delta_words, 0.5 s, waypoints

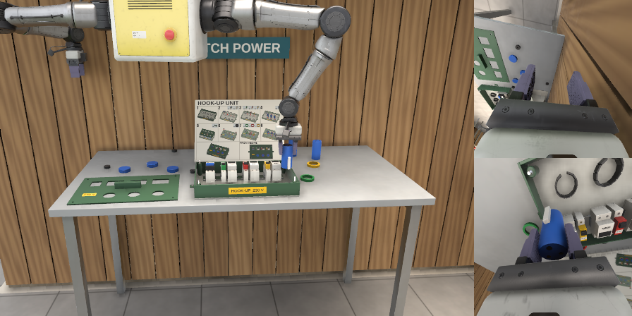R 194 465 1423, 0 100 0, -100 0 3, 41. L -724 220 1798, 0 100 0, -8 0 100, 58. Base. Camera 614, 0 33 94, 100 0 0

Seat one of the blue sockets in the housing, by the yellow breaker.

R left 39 down 37 near 39 cw 9 close 40 L right 0 B500500500
